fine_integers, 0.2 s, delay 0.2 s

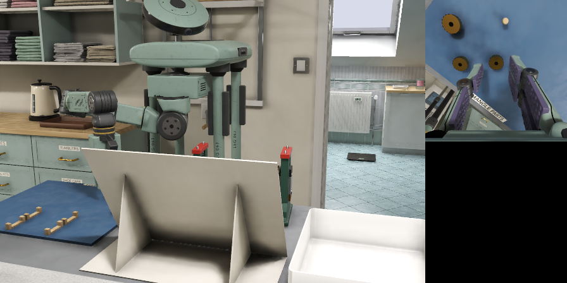R 612 -49 921, 0 0 -100, 77 -64 0, 40. Base. Camera 1814 730 1358, -92 -33 -22, -34 94 -1
61225,-4852,92131,-28413,-13394,-32,3971,0,0,0

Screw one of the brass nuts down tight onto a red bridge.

61291,-4745,89312,-28425,-13388,-31,3971,0,-17,1
